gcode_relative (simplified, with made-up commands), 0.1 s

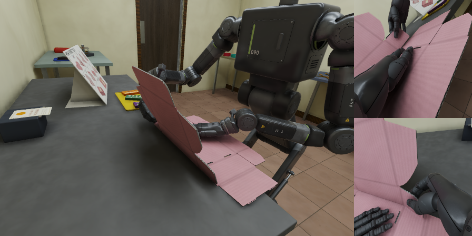R 460 -163 831, -11 74 -66, 99 5 -11, 0, tips 17 41 124, 21 56 126, 8 51 125, -12 48 122, -27 50 109. L 337 -46 731, 28 -24 -93, -69 62 -37, 31, tips 55 -104 74, 26 -144 96, 5 -154 101, -17 -145 97, -40 -123 85. Base. Camera 764 412 1143, -52 -74 -43, -83 56 5

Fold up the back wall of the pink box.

T1 G91 G1 X0.3 Y0.0 Z0.7 A0.4 B-1.7 C3.4 S0.0
T2 G91 G1 X0.0 Y0.0 Z0.0 A0.0 B0.0 C0.0 S15.4
T2 M100 (index) 0.4 1.4 1.3
